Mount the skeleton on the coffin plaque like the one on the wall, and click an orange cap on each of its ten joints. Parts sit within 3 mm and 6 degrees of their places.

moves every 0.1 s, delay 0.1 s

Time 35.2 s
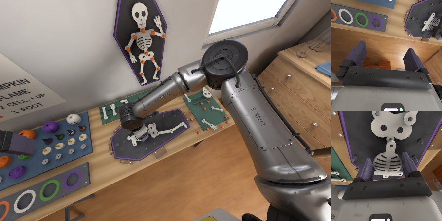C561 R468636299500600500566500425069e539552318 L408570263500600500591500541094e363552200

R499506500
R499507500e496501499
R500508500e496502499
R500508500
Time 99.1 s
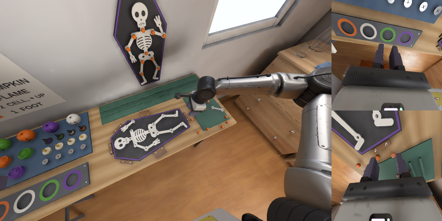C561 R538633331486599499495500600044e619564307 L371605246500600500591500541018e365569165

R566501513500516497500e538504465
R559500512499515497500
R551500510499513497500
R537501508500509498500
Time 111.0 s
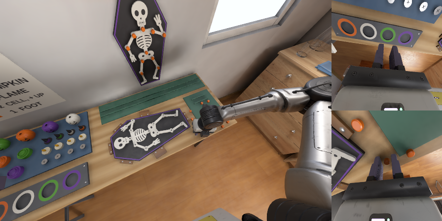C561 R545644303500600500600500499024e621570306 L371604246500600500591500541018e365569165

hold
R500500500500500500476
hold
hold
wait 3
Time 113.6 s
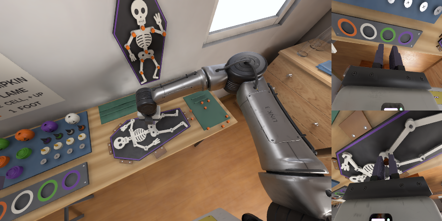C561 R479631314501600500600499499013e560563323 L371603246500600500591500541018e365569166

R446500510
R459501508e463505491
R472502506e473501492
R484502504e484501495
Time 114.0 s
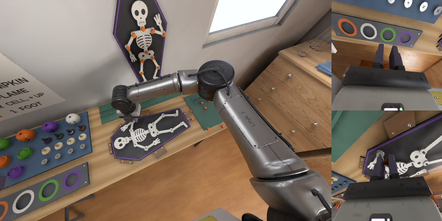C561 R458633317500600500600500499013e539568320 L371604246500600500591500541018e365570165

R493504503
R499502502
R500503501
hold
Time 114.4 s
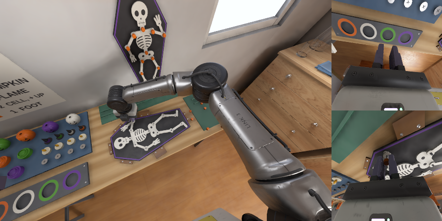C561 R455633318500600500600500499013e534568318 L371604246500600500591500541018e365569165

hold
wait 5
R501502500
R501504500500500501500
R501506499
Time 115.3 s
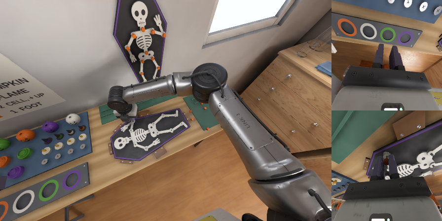C561 R455634318500600500600500499013e534569318 L371604246500600500591500541018e365569165

R501506499
R500507500
R500507501
R500505500
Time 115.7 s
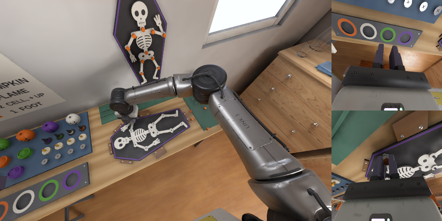C561 R455637317499600500600501499013e535570318 L371604246500600500591500541018e365569165

R501504500
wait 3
R500504500
R500507500
R500509500
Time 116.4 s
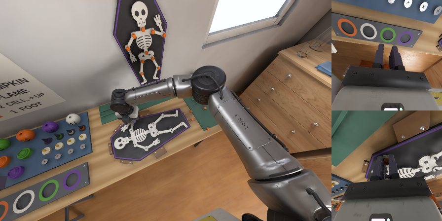C561 R455638317499600500600501499013e535571318 L371604246500600500591500541018e365569165

R501512500
hold
hold
R501509500
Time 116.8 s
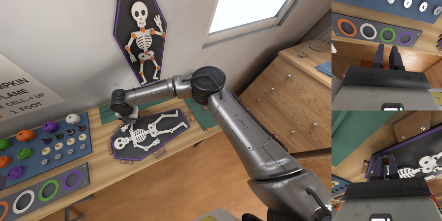C560 R455638317499600500600501499013e535571318 L371604246500600500591500541018e365569165

R501506500
R501504500
R501501500
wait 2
R501500500499500500510
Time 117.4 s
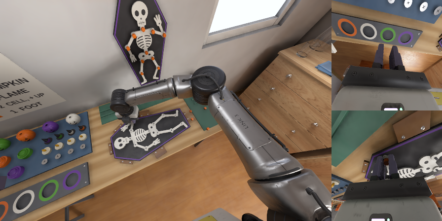C561 R455638317499600500600501499013e535571318 L371604246500600500591500541018e365569165

R501500500499500500507
R501500500500500500500
hold
R500500500
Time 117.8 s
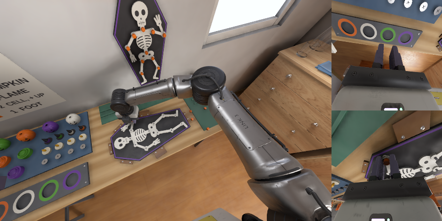C561 R455638317499600499600501499020e535572318 L371604246500600500591500541018e365569165

hold
hold
hold
R500497500
R501493500
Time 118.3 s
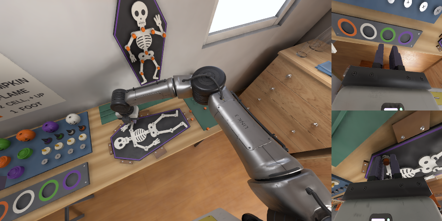C561 R455638317499600500600501499020e535572318 L371604246500600500591500541018e365569165

R505488500
R514486499500500500524e514487504
R532489497e530486508 Le500499500
R549495495e547489511
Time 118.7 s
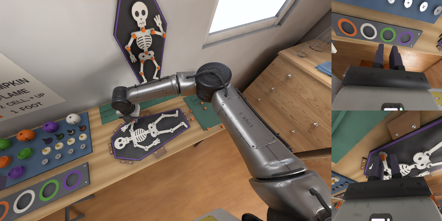C561 R459633317499600500600501499020e538569319 L371604246500600500591500541018e365570165

R563500494e557492510
R568500493
R570500492
R570500492
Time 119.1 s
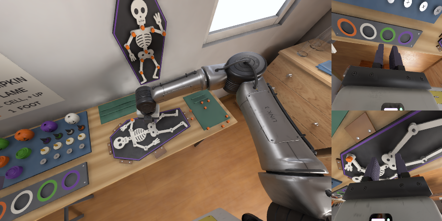C561 R484631314499600500600501499044e560563323 L371603246500600500591500541018e365569165

R571501492e569494493
R571501492e568495487 Le500497499
R571500493
R571501493
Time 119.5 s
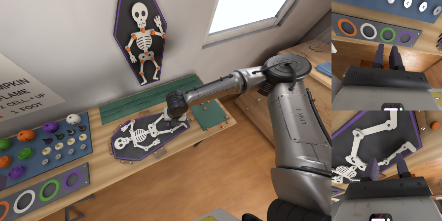C560 R513633311499600500600501499044e588562321 L371604246500600500591500541018e365569165

R569499493500500499500
R567501492
R560500493e557501461
R552500494
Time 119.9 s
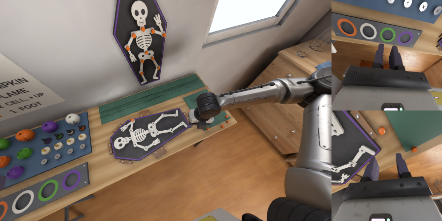C561 R541632308499600500600501499044e617564308 L371604246500600500591500541018e365569165

R539502497
R527504498
R515506499
R507508499500500499500
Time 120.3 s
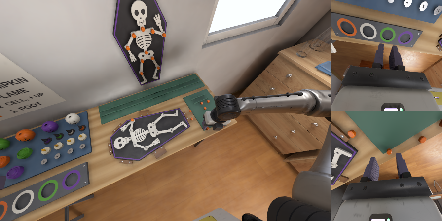C561 R557633307499600500600501499044e635566293 L371604246500600500591500541018e365569165

R502507500
R500504501
R500502501
hold
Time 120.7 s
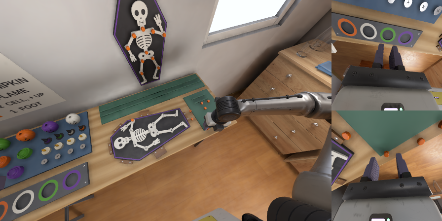C561 R557635307500600500600500499044e635566294 L371604246500600500591500541018e365569165

hold
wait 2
R500504500500500500480
R500509500
R500512499
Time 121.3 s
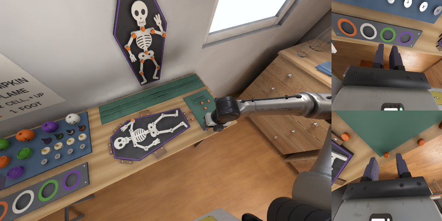C561 R557637307500600500600500499044e634567294 L371604246500600500591500541018e365569165

R500512499
R500511500
R500510500
R500507500
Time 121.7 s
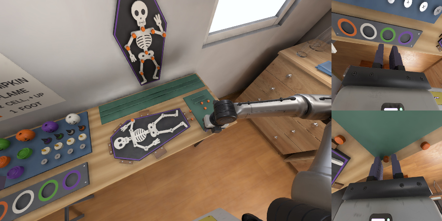C561 R557641307500600500600500499024e634568295 L371604246500600500591500541018e365569165

R500504500
R500502500
hold
hold
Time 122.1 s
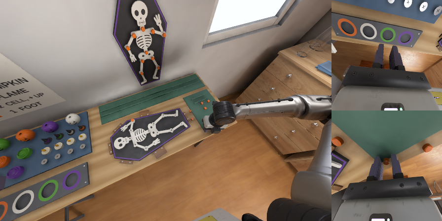C561 R557643307500600500600500499024e633569295 L371604246500600500591500541018e365569165

R500500500500500500476
hold
hold
hold
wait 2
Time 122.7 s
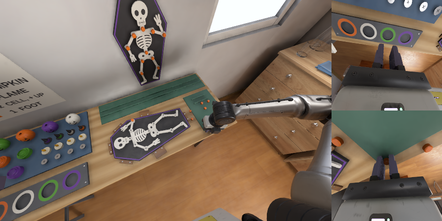C561 R557643307500600500600500499014e633569295 L371604246500600500591500541018e365569165

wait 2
R500496500
R498491500
R490482499
R478475497e484488515
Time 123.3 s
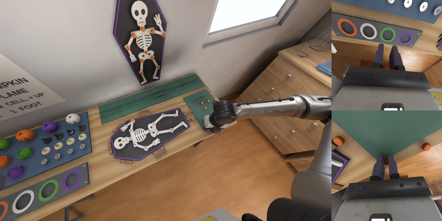C561 R557641307500600500600500499013e633569295 L371604246500600500591500541018e365569165

R460476495e466485530
R445484493e448488541
R435493492e434491545
R432498491
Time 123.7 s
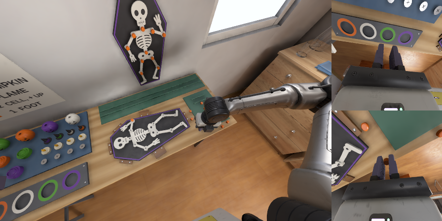C561 R543633305500600500600500499013e621564306 L371604246500600500591500541018e365569165

R432500490
R432500490
R432500490e425501519
R431500491e427499513
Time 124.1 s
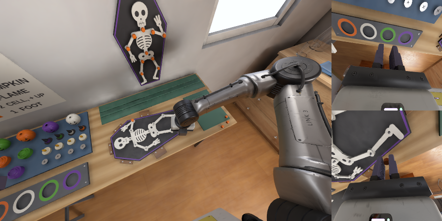C561 R515633301501600500600499499013e590564320 L371604246500600500591500541018e365569165

R432500491e428503506
R432500491e432505501
R433501491e435505496
R436499492
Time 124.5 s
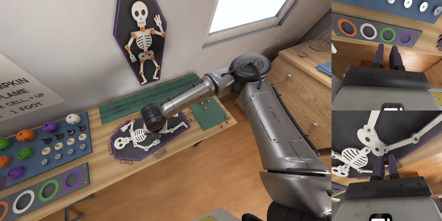C561 R487632297501600500600499499013e560564323 L371604246500600500591500541018e365569165

R443500493
R452500494
R464501496
R476501498
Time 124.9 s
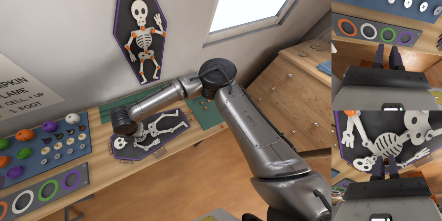C561 R463632293501600500600499499013e537566319 L371603246500600500591500541018e365569165

R487502500
R494503500
hold
R500502500
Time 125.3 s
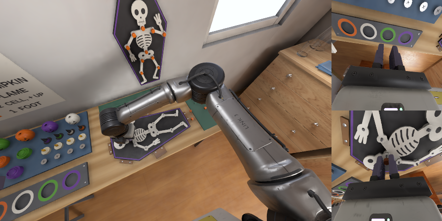C561 R455632292500600500600500499013e531568317 L371603246500600500591500541018e365569165

hold
hold
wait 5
R500502500
R500504500500500499500
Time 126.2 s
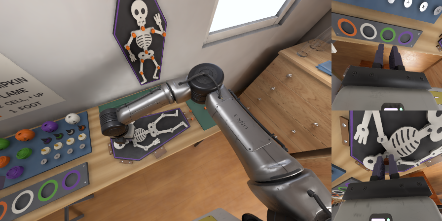C561 R455633292500600500600500499013e531568317 L371603246500600500591500541018e365569165

R501506499
R500506499
R500507500e498500499
R500506500
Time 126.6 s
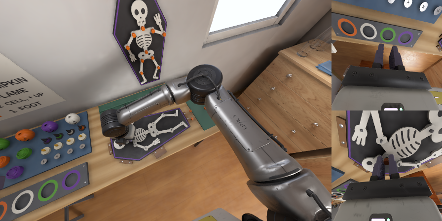C561 R455635292501600500600499499013e530569317 L371603246500600500591500541018e365569165

R500505500
R500504500
hold
hold
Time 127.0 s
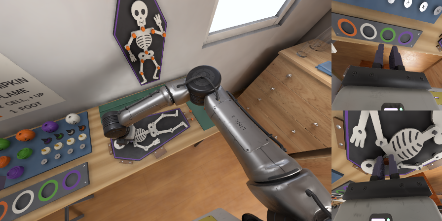C561 R455637292501600500600499499013e530570316 L371604246500600500591500541018e365569165

R500504500
R500507500
R501509500
R501512500
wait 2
R500509500
R500506500
R500503500
